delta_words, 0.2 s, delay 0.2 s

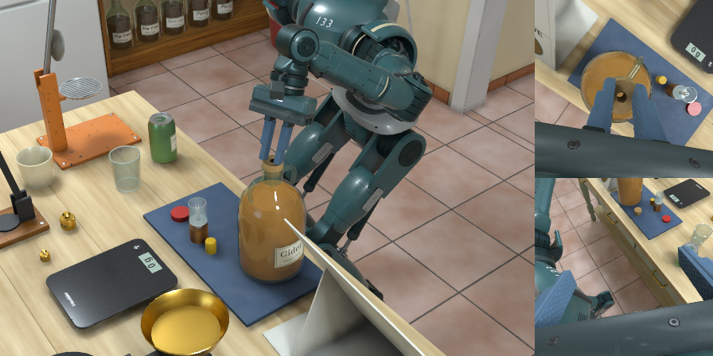R -32 592 1758, 11 57 -82, -96 -14 -23, 110. L 19 770 1096, -20 92 -35, -87 0 50, 20. Base. Camera 1054, 1 60 80, 100 -1 0

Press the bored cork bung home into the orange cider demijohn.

R left 1 near 2 tipaway 0 L up 6 away 18 tipaway 2 tipright 2 open 40
